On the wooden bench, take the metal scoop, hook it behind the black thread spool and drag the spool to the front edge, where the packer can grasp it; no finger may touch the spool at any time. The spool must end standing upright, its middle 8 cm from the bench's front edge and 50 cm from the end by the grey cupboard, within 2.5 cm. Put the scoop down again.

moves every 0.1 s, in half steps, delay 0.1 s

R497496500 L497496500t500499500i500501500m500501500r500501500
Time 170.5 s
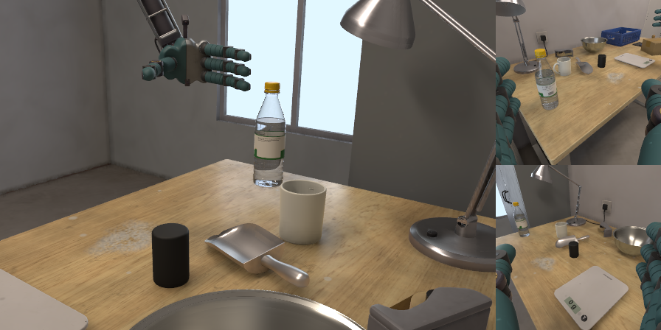C517 R392519362596507527527502404202t500381732i537616735m500616735r463616735e273407337 L471529542529507405404503471202t500620732i537383734m500383734r463383734e389427614

L496496493t500494500i500506500m500506500r500506500
L494496484503504500500t500488500i500512500m500512500r500512500
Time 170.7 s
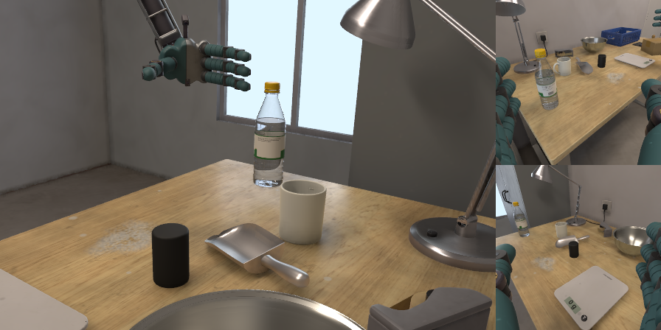C517 R392519362596507527527502404202t500381732i537616735m500616735r463616735e273407337 L471529542529507405404503471202t500619732i537384735m500384735r463384735e389427614

R496498498 L492498461508508500500t500489500i500512500m500512500r500512500
L489502434514514501500t500490500i500511500m500511500r500511500
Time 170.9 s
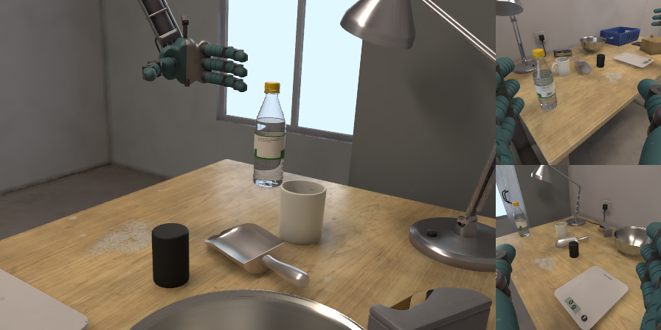C517 R392519362596507527527502404202t500381732i537616735m500616735r463616735e273407337 L471529540527508404404503473190t500611732i537393735m500393735r463393735e390426613

L484506407518518502500t500493500i500511500m500511500r500511500
L483506394524520503500t500494500i500511500m500511500r500511500
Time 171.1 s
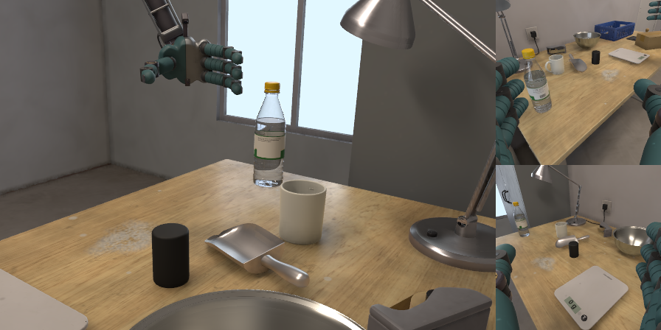C517 R392519362596507527527502404202t500381732i537616735m500616735r463616735e273407337 L469530529521515403402504480175t500604732i537401735m500401735r463401735e393422608

L483506389525522501500t500494500i500511500m500511500r500511500
L485506387527522500500t500493500i500511500m500511500r500511500
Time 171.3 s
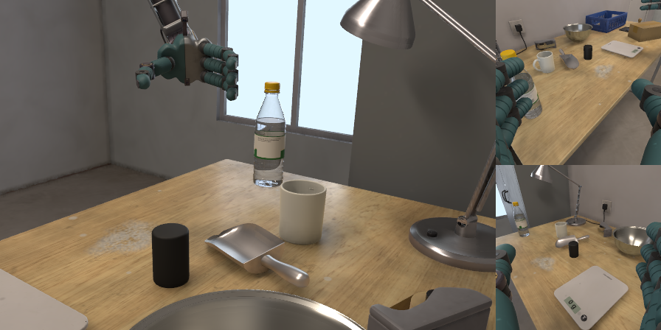C517 R392519362596507527527502404202t500381732i537616735m500616735r463616735e273407337 L468531521515521403401504485168t500602733i537406735m500406735r463406735e395419605

L488508387526520499500t500492500i500511500m500511500r500511500
L491506388527518497500t500491499i500511500m500511500r500511500
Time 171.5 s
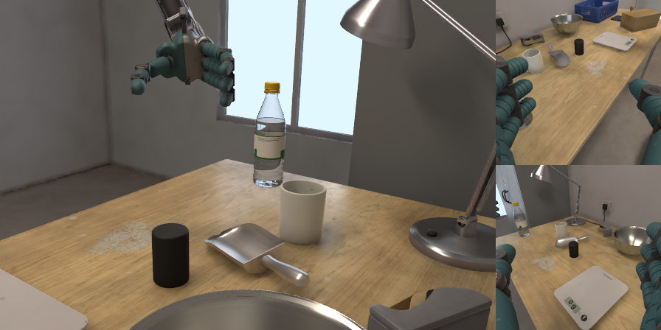C517 R392519362596507527527502404202t500381732i537616735m500616735r463616735e273407337 L466533509508529405400505493157t500598733i537413735m500413735r463413735e399415598

L492506386526514496500t500491499i500512500m500512500r500512500
L495506386527512494500t500491499i500512500m500512500r500512500
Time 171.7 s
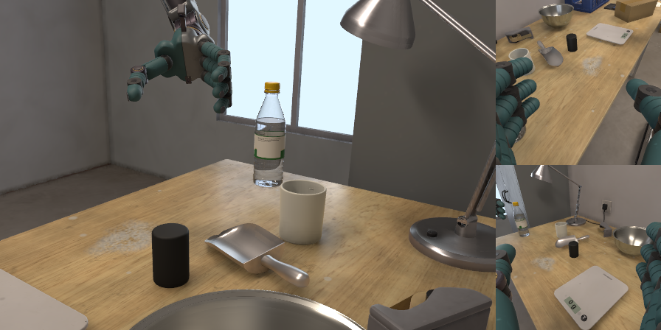C517 R392519362596507527527502404202t500381732i537616735m500616735r463616735e273407337 L466535495501539408400507501141t500591732i537422735m500422735r463422735e403408588

L498506387526508493500t500490500i500512500m500512500r500512500
L503506387526506493500t500490500i500512500m500512500r500512500
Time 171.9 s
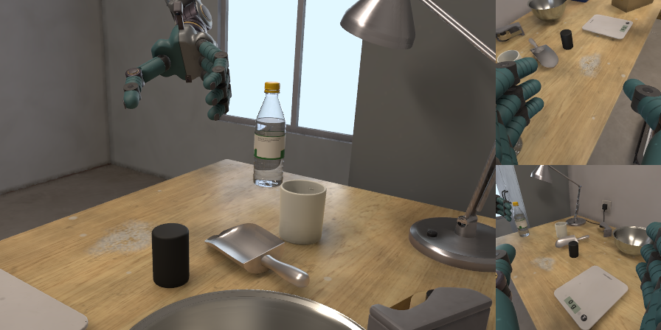C517 R392519362596507527527502404202t500381732i537616735m500616735r463616735e273407337 L465536486499545411400508505132t500588732i537427735m500427735r463427735e404406584

L508508386526502493500t500489500i500512500m500512500r500512500
L513506386527500492500t500488500i500512500m500512500r500512500
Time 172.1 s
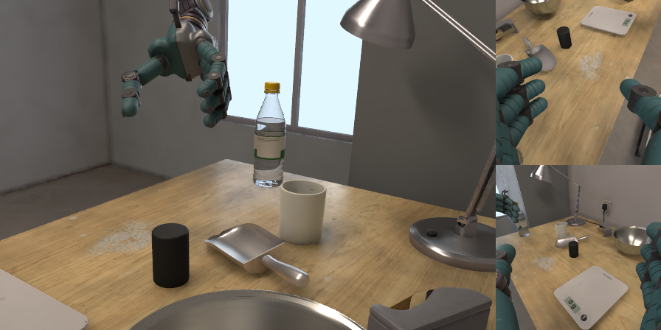C517 R392519362596507527527502404202t500381732i537616735m500616735r463616735e273407337 L466538474498552415401509507119t500582732i537434735m500434735r463434735e407403576

L516508386526496490500t500488500i500512500m500512500r500512500
L520506388526492490500t500489500i500512500m500512500r500512500
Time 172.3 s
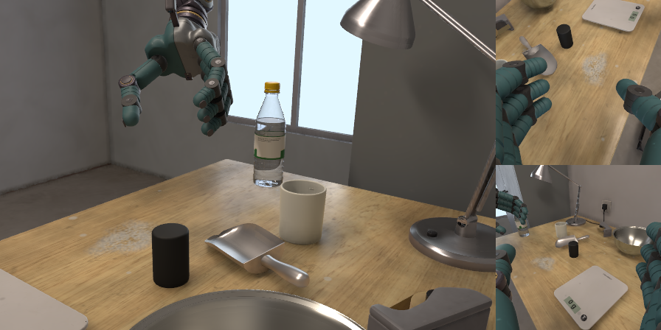C517 R392519362596507527527502404202t500381732i537616735m500616735r463616735e273407337 L469540460500561421401511508102t500574732i537443735m500443735r463443735e410398564

L526508391526486490500t500488500i500512500m500512500r500512500
L531506391525482489500t500488500i500512500m500512500r500512500
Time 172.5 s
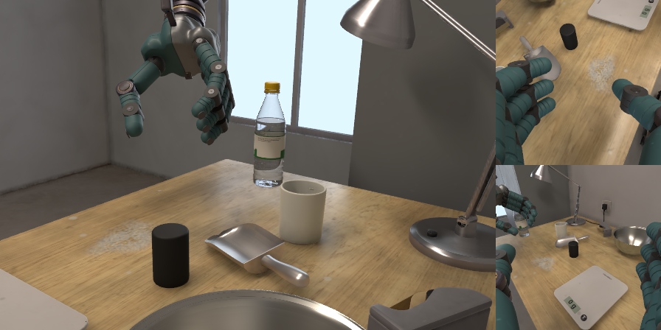C517 R392519362596507527527502404202t500381732i537616735m500616735r463616735e273407337 L471541451503566425401513507092t500569732i537449735m500449735r463449735e410397559

L534508394525480489500t500488500i500512500m500512500r500512500
L538510399525476491500t500488500i500505500m500505500r500505500e508486380
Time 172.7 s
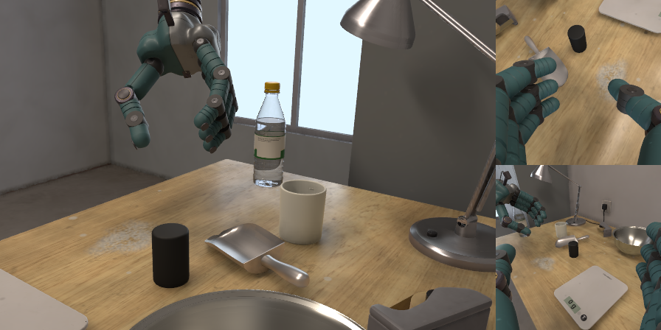C517 R392519361596507527527502404202t500381732i537616735m500616735r463616735e273407337 L474543440510572431401516502078t500562732i537456735m500456735r463456735e411394549

L538508407523476493500t500488500i500505500m500505500r500505500e504490378
L537506424519478494500t500488500e498492384
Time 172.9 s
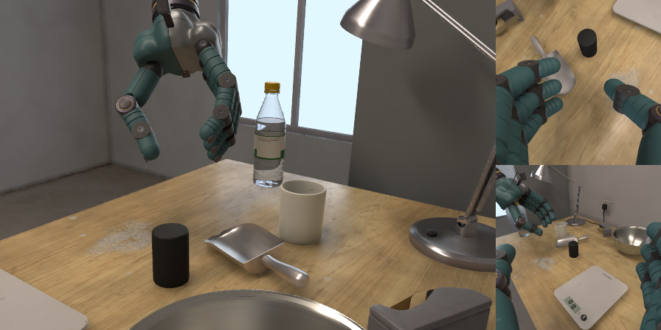C517 R392519361596507527527502404202t500381732i537616735m500616735r463616735e273407337 L479545430516577439402517496067t500555732i537460735m500460735r463460735e412392538

L533502438516480494500t500488500e491492382
R498496504 L530504444515480492500t500499500e483492373
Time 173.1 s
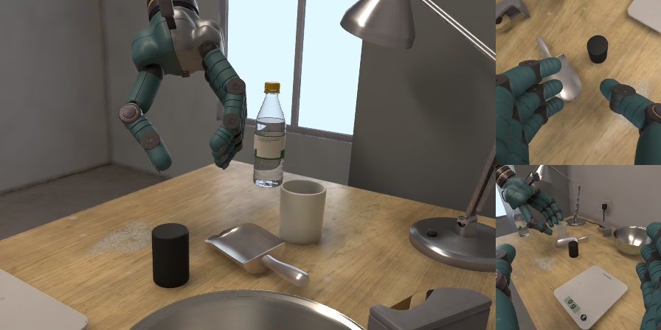C517 R392519361596507527527502404202t500381732i537616735m500616735r463616735e273407337 L483545423521581445402519490058t500548732i537462735m500462735r463462735e412391526

L529504445513480494500t500492498i500506499m500506499r500505499e474492363
L530504446514480495500t500496500i500501500m500501500r500501500e466498354
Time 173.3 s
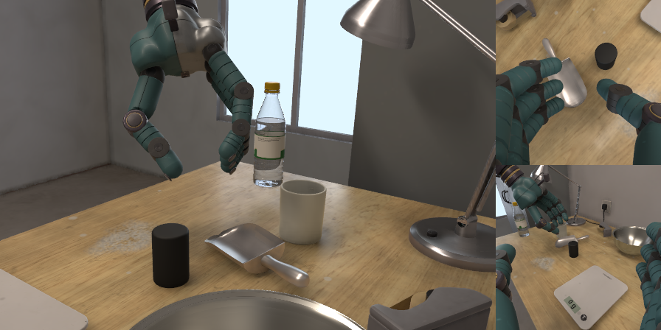C517 R392519362596507527527502404202t500381732i537616735m500616735r463616735e273407337 L486546417526583450403521485055t500546732i537463735m500463735r463463735e410390514

L533504449516480497500t500495500e456506349
R499496501 L533506449516478497500t500499500i500499500m500499500r500499500e447514338
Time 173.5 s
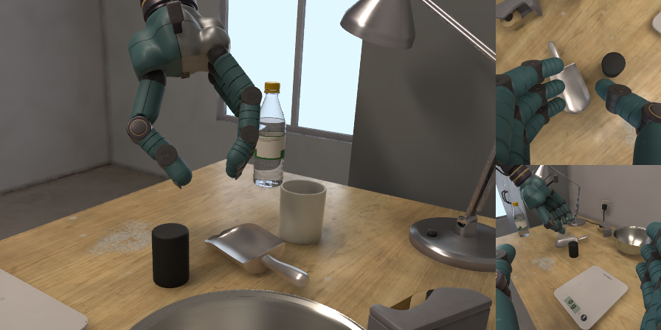C517 R392519362596507527527502404202t500381732i537616735m500616735r463616735e273407337 L490547410530585457405522478048t500541732i537465734m500465734r463465734e405390494

L534504448516476497500t500498500i500498500m500498500r500499500e438526332
L534504445516476494500r500499500e433540335
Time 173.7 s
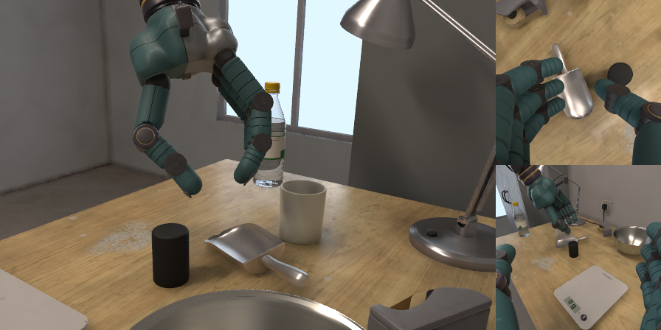C517 R392519361596507527527503404202t500381732i537616735m500616735r463616735e273407337 L493548406532587462406523474048t500541732i537464734m500464734r463464734e403390487

L538506444517474495500i500499500m500499500e428564333
L543508437519472497500e431590339
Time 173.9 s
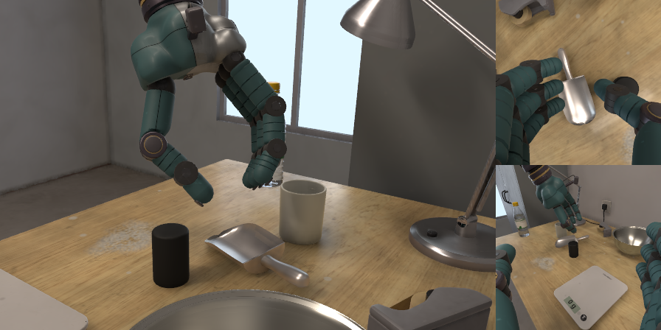C517 R392519361596507527527503404202t500381732i537616735m500616735r463616735e273407337 L498549399535589471409525466048t500540732i537463735m500463735r463464734e394396465

L547510436520470495500e441612357
L545522446520468495500e461630385
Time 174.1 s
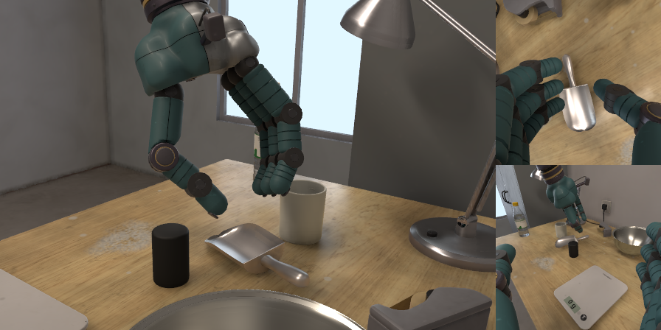C517 R392519361596507527527503404202t500381732i537616735m500616735r463616735e273407337 L502550394537590477412526460048t500540732i537463735m500463735r463464734e391401458

L543534458519468494500e483642416
L541552480517472495500e500652443
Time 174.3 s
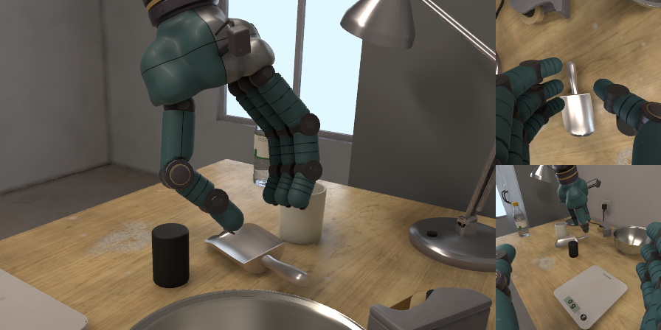C517 R392519361596507527527503404202t500381732i537616735m500616735r463616735e273407337 L506552389538592488417529453048t500539732i537463735m500463735r463463734e387412446

R500496506 L534566493513476496500
L528570507507484496500
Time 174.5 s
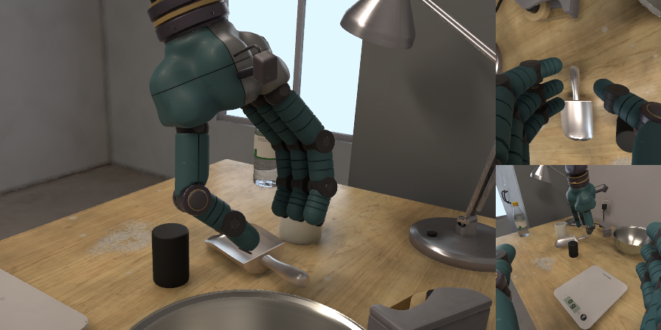C517 R392519361596507527527503404202t500381732i537616735m500616735r463616735e273406337 L510558386539592498422532447048t500539732i537463735m500463735r463463734e387427440

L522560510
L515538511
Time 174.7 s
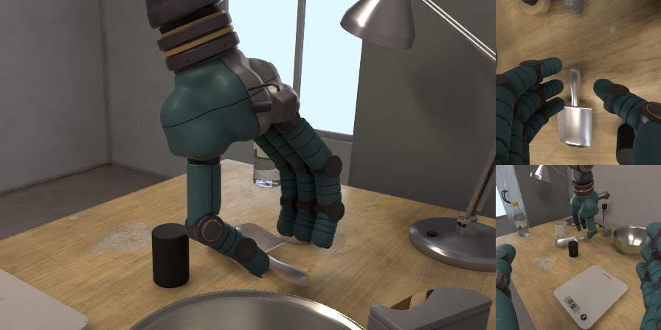C517 R392519361596507527527503404202t500381732i537616735m500616735r463616735e273406337 L514566386539592503425534444048t500539732i537463735m500463735r463463734e390444440

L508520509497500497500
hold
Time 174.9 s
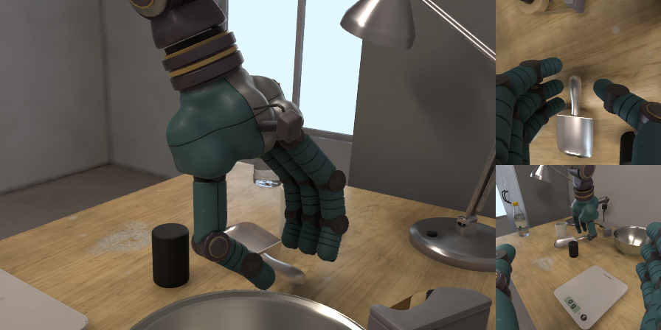C517 R392519361596507527527502404202t500381732i537616735m500616735r463616735e273406337 L515569387540592502425534443048t500539732i537463735m500463735r463463734e391447440

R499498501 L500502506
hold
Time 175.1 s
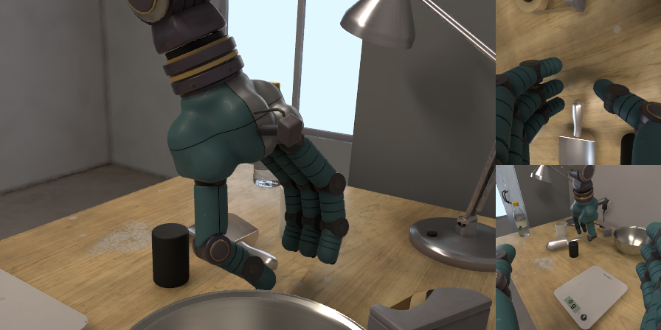C517 R392519361596507527527502404202t500381732i537616735m500616735r463616735e273407337 L515569387540592502425534443048t500539732i537463735m500463735r463463734e391447440

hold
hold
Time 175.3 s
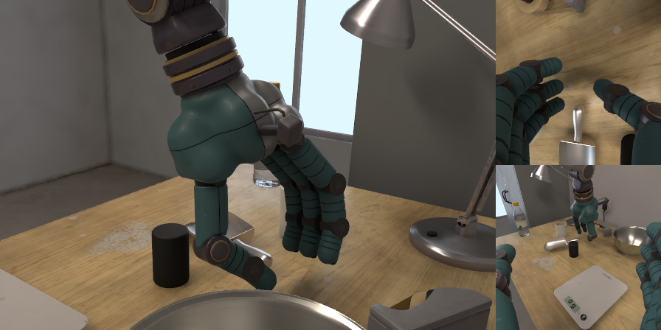C517 R392519361596507527527503404202t500381732i537616735m500616735r463616735e273407337 L515569387540592502425534443048t500539732i537463735m500463735r463463734e391447440

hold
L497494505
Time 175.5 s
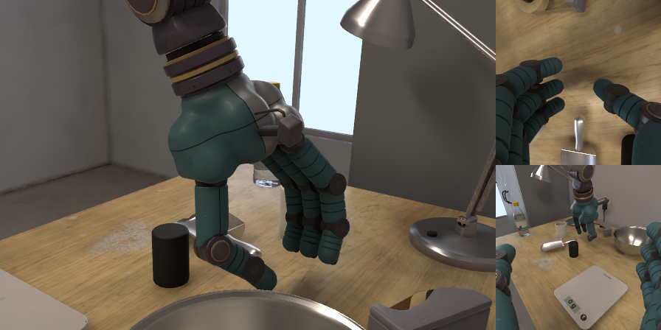C517 R392519361596507527527503404202t500381732i537616735m500616735r463616735e273407337 L515569387540592502425534443048t500539732i537463735m500463735r463463734e391447440

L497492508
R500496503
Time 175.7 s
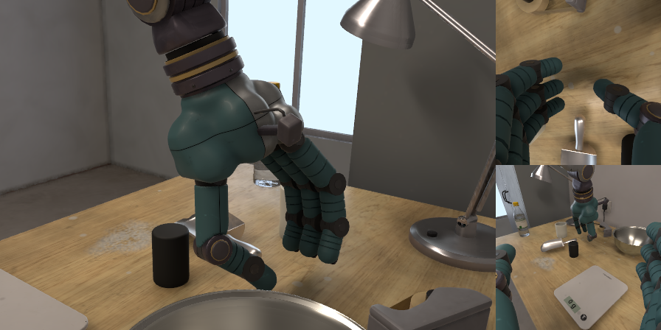C517 R392519361596507527527503404202t500381732i537616735m500616735r463616735e273407337 L515569387540592502425534443048t500539732i537463735m500463735r463463734e391446440

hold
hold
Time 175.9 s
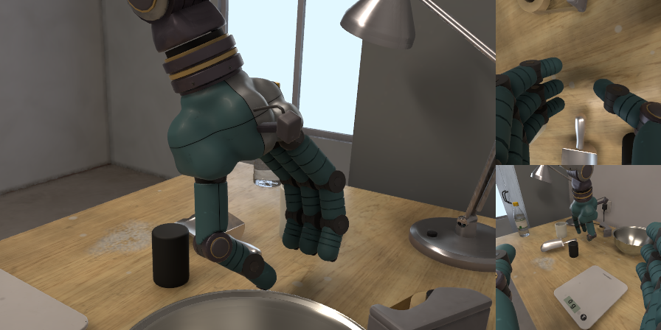C517 R392519361596507527527503404202t500381732i537616735m500616735r463616735e273407337 L515569387540592502425534443048t500539732i537463735m500463735r463463734e391445440

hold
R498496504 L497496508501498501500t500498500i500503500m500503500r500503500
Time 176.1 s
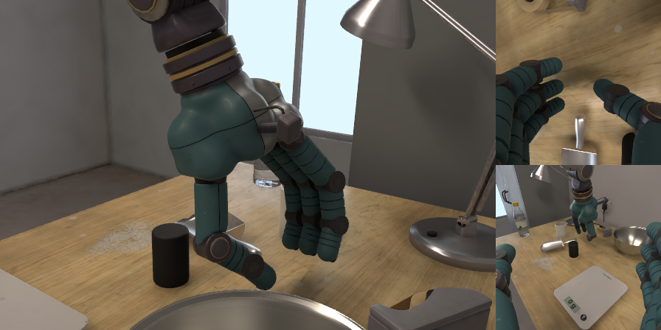C517 R392519361596507527527503404202t500381732i537616735m500616735r463616735e273407337 L515569387540592502425534443048t500539732i537463735m500463735r463463734e391445440

L494496514500496506500i500501500m500501500r500501500
L489500523498490510500t500491498i500505499m500505499r500505499
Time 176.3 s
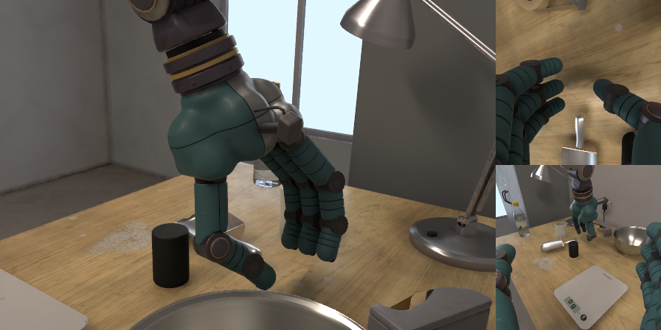C517 R392519361596507527527503404202t500381732i537616735m500616735r463616735e273407337 L514569388539592503425533442045t500538731i537465734m500465734r463465734e391446440

L485502535496486517500t500499500i500501500m500501500r500501500
L482504540496482520500t500493498i500505499m500505499r500505499
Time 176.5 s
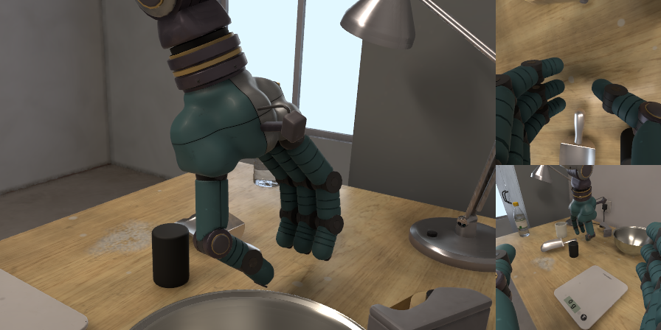C517 R392519361596507527527503404202t500381732i537616735m500616735r463616735e273407337 L513569390536593504427530439041t500535731i537466734m500466734r463466734e392446441

L482502546496478522500t500502501i500500501m500500501r500499500
L479506546496478525500
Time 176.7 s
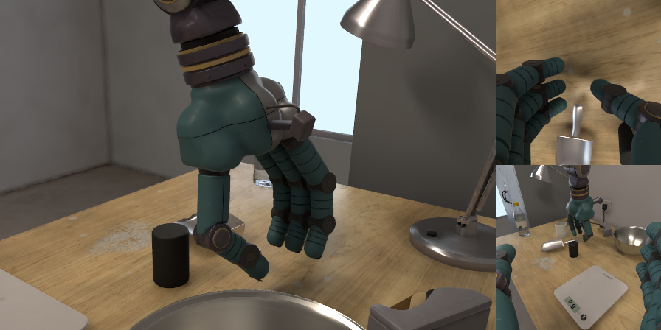C517 R392519361596507527527503404202t500381732i537616735m500616735r463616735e273407337 L511570394529596505429524434038t500534730i537468734m500468734r463468734e395446444

L479506546496480522500r500498501
L479510540496486517500i500499500m500499500
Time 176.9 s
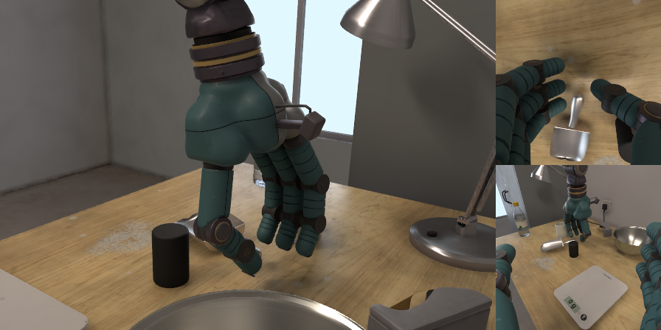C517 R392519361596507527527503404202t500381732i537616735m500616735r463616735e273407337 L509571398520598505433518428040t500535731i537467735m500467735r463467734e399449447

L481512530497492511500
L484514525500496506500
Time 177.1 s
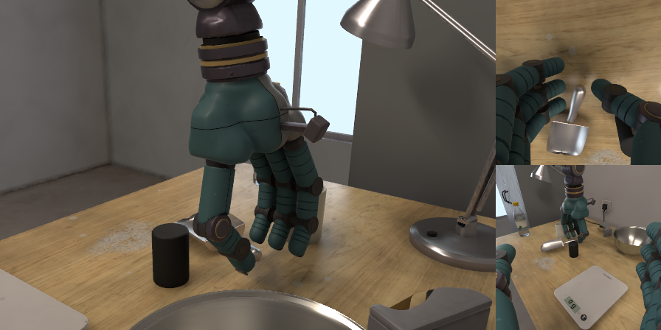C517 R392519361596507527527502404202t500381732i537616735m500616735r463616735e273407337 L507573402515599505435513425041t500536732i537467735m500467735r463466735e401450450

L489512518
L489506512
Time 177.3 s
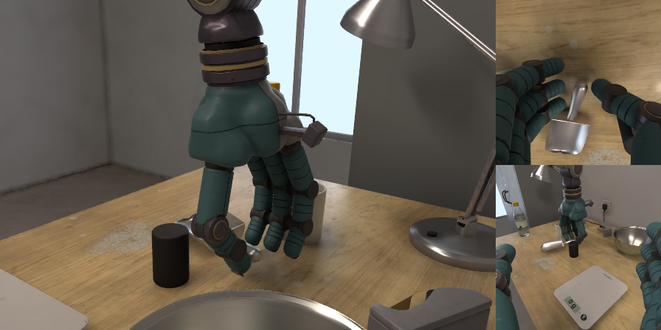C517 R392519361596507527527503404202t500381732i537616735m500616735r463616735e273407337 L506575404514599505436512424041t500536732i537466735m500466735r463466735e402449451

L494502508
L497498505
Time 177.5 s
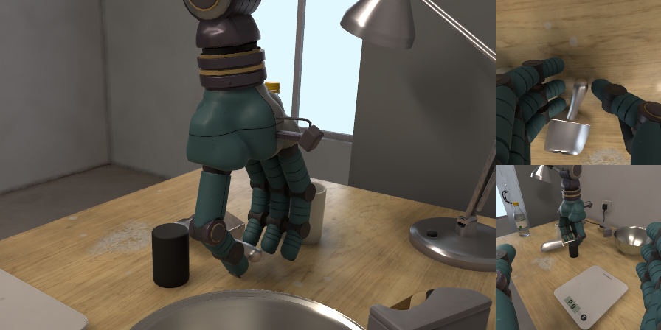C517 R392519361596507527527503404202t500381732i537616735m500616735r463616735e273407337 L505575404514599505436513424041t500536732i537466735m500466735r463466735e401448450

hold
hold
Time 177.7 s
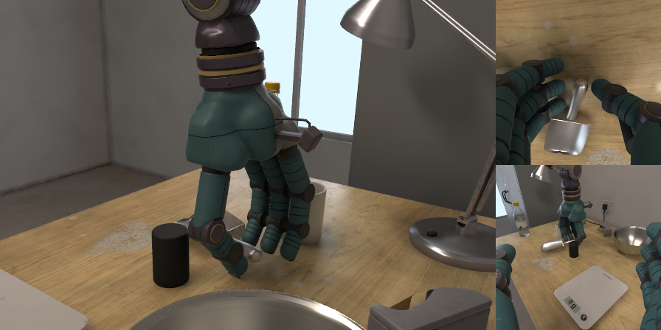C517 R392519361596507527527503404202t500381732i537616735m500616735r463616735e273407337 L505576404514599505436513424041t500536732i537466735m500466735r463466735e401448450

hold
Lt500495500i500506500m500506500r500506500
Lt500490500i500512500m500512500r500512500
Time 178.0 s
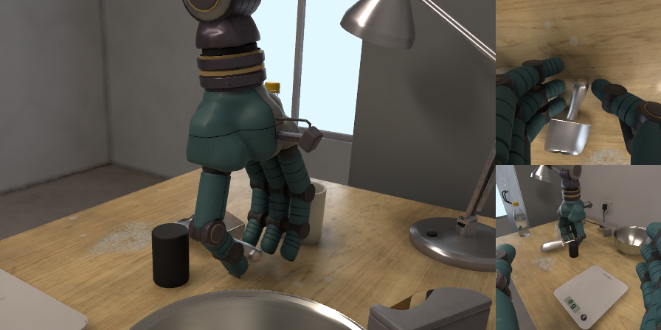C517 R392519361596507527527503404202t500381732i537616735m500616735r463616735e273407337 L505576404514599505436513424041t500536732i537466735m500466735r463466735e401448450

Lt500489500i500512500m500512500r500513500
Lt500489501i500506500m500506500r500506500
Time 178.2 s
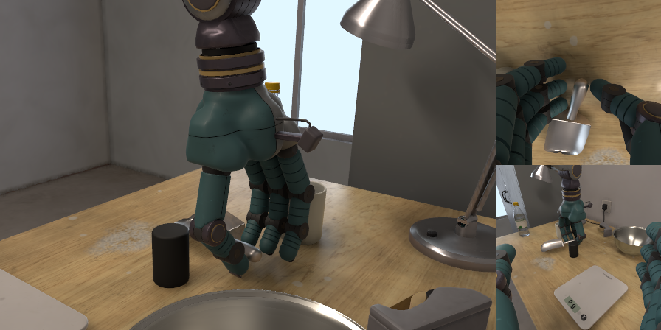C517 R392519361596507527527503404202t500381732i537616735m500616735r463616735e273407337 L505576404514599505436513424033t500532732i537471735m500471735r463471735e401448450

Lt500502500i500506500m500506500r500500499
Lt500499499i500501499m500502499r500501499
